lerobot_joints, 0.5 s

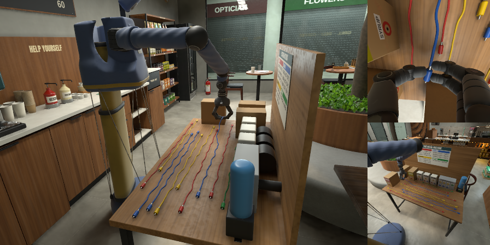R joints 90 33 -120 99 -57 -5 -11, 746 -163 89, 3 6 -100, -97 25 -2, 7, tips 0 -16 157, 15 15 159, -15 14 160. Torso joints 916. Base. Camera 543 -1743 637, -5 94 -34, 100 4 -5
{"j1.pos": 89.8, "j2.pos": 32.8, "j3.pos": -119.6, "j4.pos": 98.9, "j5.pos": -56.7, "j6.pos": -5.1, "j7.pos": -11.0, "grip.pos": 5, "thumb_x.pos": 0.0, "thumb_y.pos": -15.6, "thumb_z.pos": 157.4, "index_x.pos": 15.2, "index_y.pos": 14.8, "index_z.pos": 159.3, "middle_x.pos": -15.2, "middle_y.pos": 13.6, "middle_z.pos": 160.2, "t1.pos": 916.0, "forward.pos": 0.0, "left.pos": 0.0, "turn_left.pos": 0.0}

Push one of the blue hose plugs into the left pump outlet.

{"j1.pos": 89.3, "j2.pos": 42.4, "j3.pos": -117.7, "j4.pos": 104.3, "j5.pos": -59.3, "j6.pos": -9.3, "j7.pos": 13.9, "grip.pos": 0, "thumb_x.pos": 0.0, "thumb_y.pos": -6.8, "thumb_z.pos": 152.9, "index_x.pos": 15.2, "index_y.pos": 8.0, "index_z.pos": 156.3, "middle_x.pos": -15.2, "middle_y.pos": 4.2, "middle_z.pos": 155.4, "t1.pos": 915.3, "forward.pos": 0.0, "left.pos": 0.0, "turn_left.pos": 0.0}
